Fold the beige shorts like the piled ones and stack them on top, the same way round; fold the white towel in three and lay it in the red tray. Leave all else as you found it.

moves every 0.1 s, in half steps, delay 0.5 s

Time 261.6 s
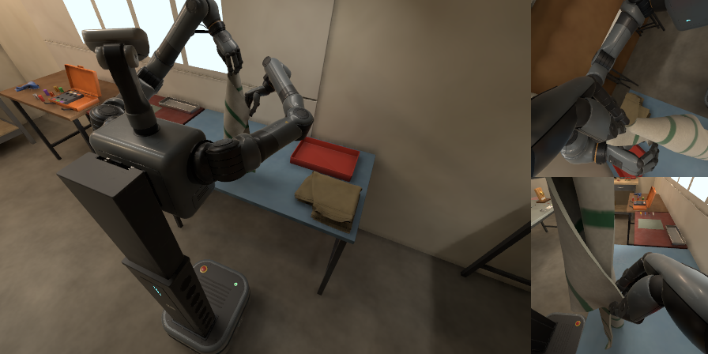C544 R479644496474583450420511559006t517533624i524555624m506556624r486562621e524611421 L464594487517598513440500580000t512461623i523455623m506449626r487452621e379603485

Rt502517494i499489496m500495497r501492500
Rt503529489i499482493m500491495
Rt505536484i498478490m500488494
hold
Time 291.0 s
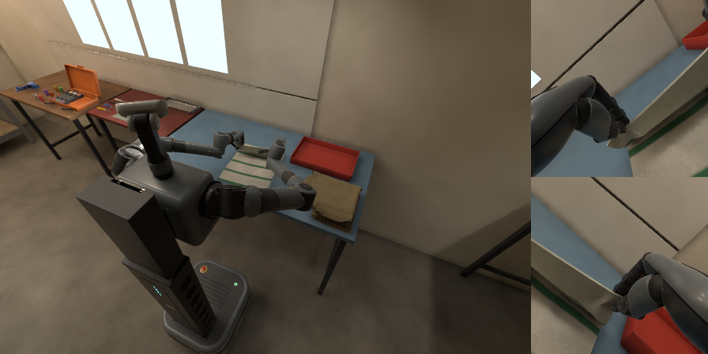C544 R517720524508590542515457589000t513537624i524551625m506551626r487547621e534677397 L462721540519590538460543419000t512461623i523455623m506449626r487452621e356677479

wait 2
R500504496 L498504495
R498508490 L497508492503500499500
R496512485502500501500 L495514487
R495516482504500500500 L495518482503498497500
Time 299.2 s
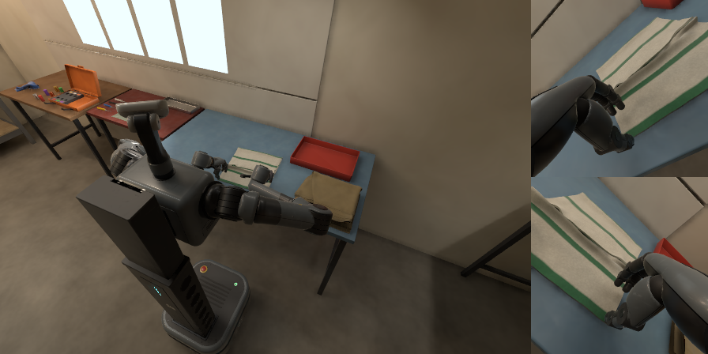C544 R496732465501600505524494597045t516516624i526578625m506578625r485578621e542671366 L437732485502600505461505408044t517484624i526423624m506423624r485422621e335680469

R497516492500504500500e498506499 L499516497
R497514492502506501500e498504499 L498516499
R497514492 L498514499
R499512493500504500500 L499512497
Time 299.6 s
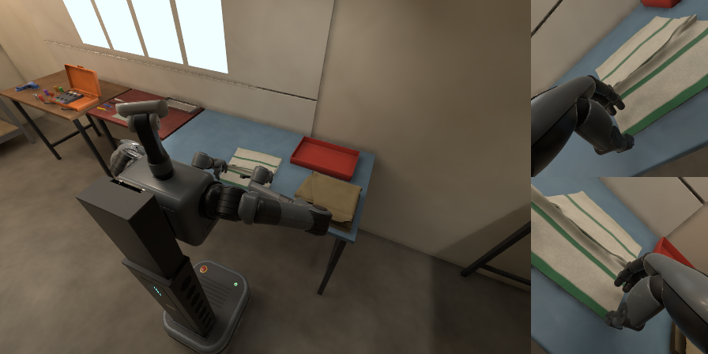C544 R496733465501600505526494596045t516516624i526578625m506578625r485578621e542672366 L437733484502600505461505408044t517484624i526423624m506423624r485422621e335680469

R498508495 L499508497503502499500
R499504497
L500502500500500500500
R500500500
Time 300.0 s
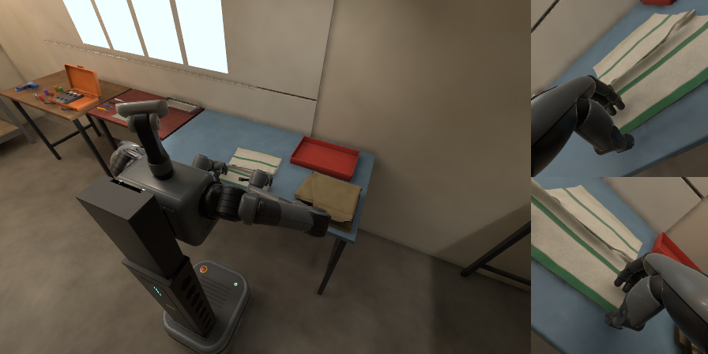C544 R495737463502600506530493595045t516516624i526578625m506578625r485578621e541674365 L436737484503600505461506408044t517484624i526423624m506423624r485422621e335682468

L500500500
hold
R500502500 L500502500
R500506500 L500506500
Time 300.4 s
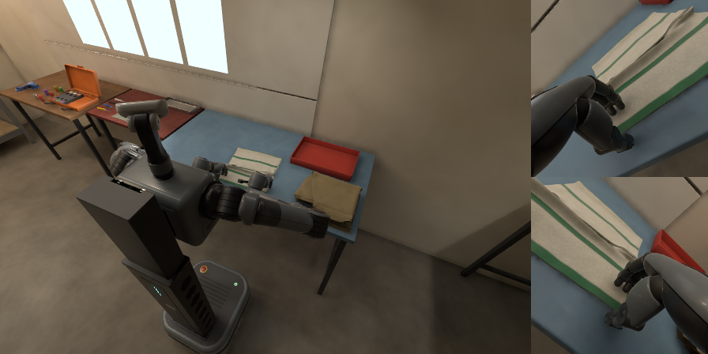C544 R495739462502600506531493595045t516516624i526578625m506578625r485578621e541675365 L436739484503600507460507409044t517484624i526423624m506423624r485422621e334683467

R500508500 L500508500
R500506500 L499508502
R500508500 L499508502
hold
Rt501500499
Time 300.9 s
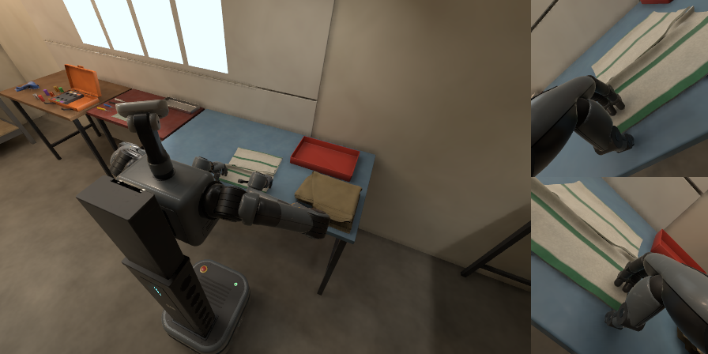C544 R495739462502600506531493595045t516516624i526578625m506578625r485578621e541675365 L436739484503600506460507409044t517484624i526423624m506423624r485422621e334683467

L499508502
Rt502499500
Lt501500500
hold
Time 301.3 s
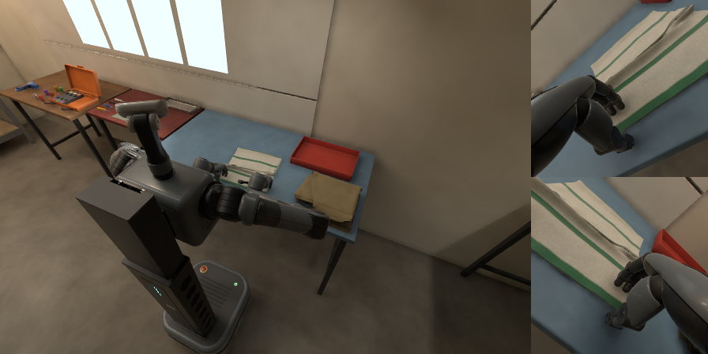C544 R495740462502600506531493595045t516516624i526578625m506578625r485578621e541676365 L436740484503600506460507409045t517484623i526423624m506423624r485422621e334683467

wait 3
R502508501498502499500t502499500 L499508502497500501500
R501508503496502500500 L499508502497500503500
R501506503495500502500 L501508503497500503500t501501501
R502506501495500502500t502500501 L499506502495500502500
R500506500495500502500 L499506502495498502500
